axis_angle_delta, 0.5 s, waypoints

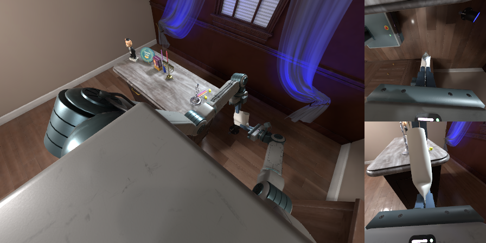R 679 24 875, 16 89 -42, 99 -17 0, 2. L 693 101 957, -8 -42 -91, 98 -18 0, 2. Camera 105 46 1614, 37 35 -86, 68 -73 0

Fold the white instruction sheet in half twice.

right position: 0.0 0.0 0.0; rotation: -0.45 0.78 -0.44 0.3; gripper: 4.6
left position: 0.0 0.0 0.0; rotation: -0.49 -0.86 -0.14 0.6; gripper: 0.4
